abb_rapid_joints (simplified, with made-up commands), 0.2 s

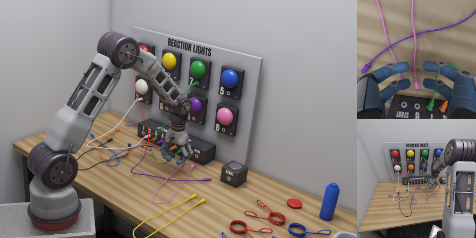R joints 63 29 108 1 42 -113, 559 -472 55, 2 -1 -100, 65 76 0, 23, tips 18 -20 131, 18 19 131, -18 19 131, -18 -19 131. Torso joints 301. Base. Camera -925 -73 893, 89 -24 -39, -23 -97 8
MoveAbsJ [62.7,29.0,107.7,0.8,42.2,-113.0], v10, fine, tool0;
g_MoveTo 22.8;
Set_thumb [18.0,-19.6,130.7];
Set_index [18.4,19.2,130.6];
Set_middle [-18.4,19.3,130.8];
Set_ring [-18.4,-19.3,130.8];
Set_torso [300.6];
Set_base [0.0,0.0,0.0];

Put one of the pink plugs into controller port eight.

MoveAbsJ [62.5,32.5,106.9,-0.1,39.9,-112.7], v150, fine, tool0;
g_MoveTo 23.0;
Set_thumb [18.0,-19.5,130.7];
Set_index [18.4,19.1,130.6];
Set_middle [-18.4,19.0,130.7];
Set_ring [-18.4,-20.0,130.8];
